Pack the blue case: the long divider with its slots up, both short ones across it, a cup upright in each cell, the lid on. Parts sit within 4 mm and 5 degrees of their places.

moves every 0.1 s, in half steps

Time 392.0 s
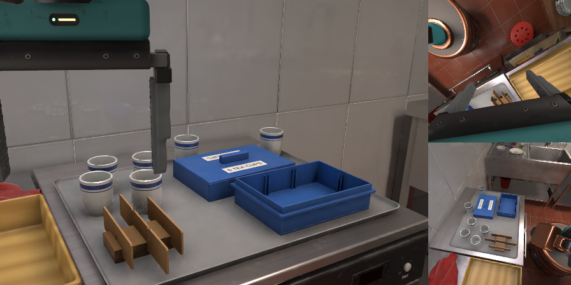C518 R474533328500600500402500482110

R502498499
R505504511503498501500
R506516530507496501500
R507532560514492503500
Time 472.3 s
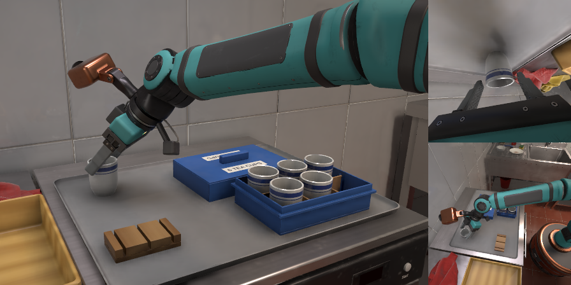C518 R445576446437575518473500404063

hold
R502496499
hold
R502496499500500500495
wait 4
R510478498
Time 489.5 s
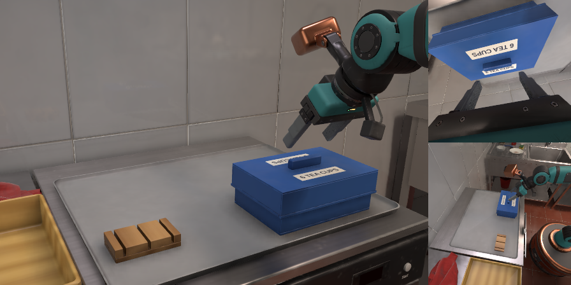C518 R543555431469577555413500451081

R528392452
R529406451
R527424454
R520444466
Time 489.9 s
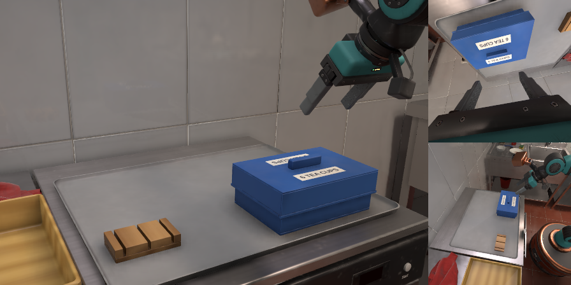C518 R547540423469577555413500451081

R513460475
R508476484
R503488492
hold
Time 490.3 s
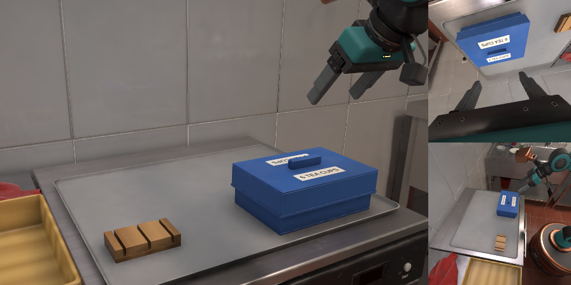C518 R549536421469577555413500451081

hold
hold
hold
hold
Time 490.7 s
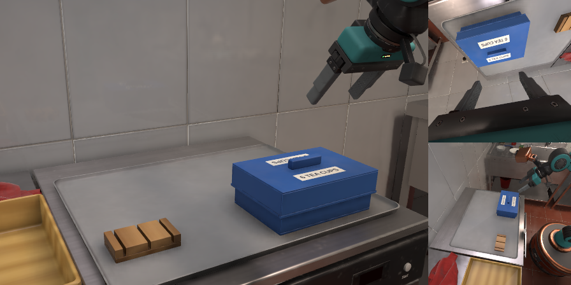C518 R549536421469577555413500451081

hold
hold
hold
hold
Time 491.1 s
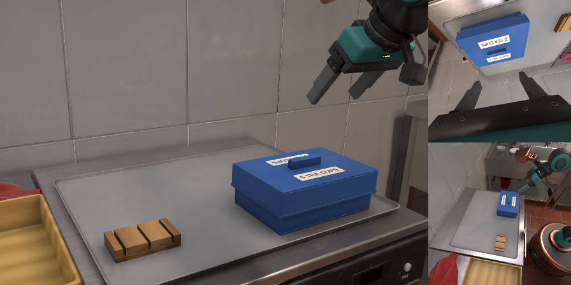C518 R549536421469577555413500451081

done
